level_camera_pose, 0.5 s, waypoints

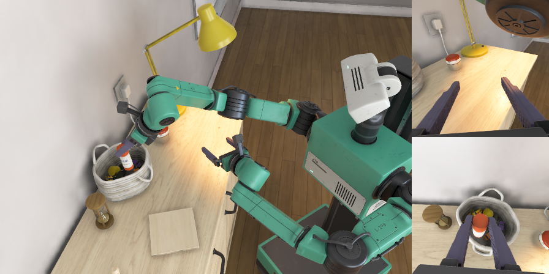R -274 720 692, -64 75 16, 27 2 96, 30. L 3 812 781, -43 34 84, 89 0 46, 80. Camera 1717, -3 70 71, 100 4 0
R431680423436575516527502596030 L501703445457534584589500546080

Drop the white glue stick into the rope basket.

R431697423438574526541502591022 L501703445457534584589500545080
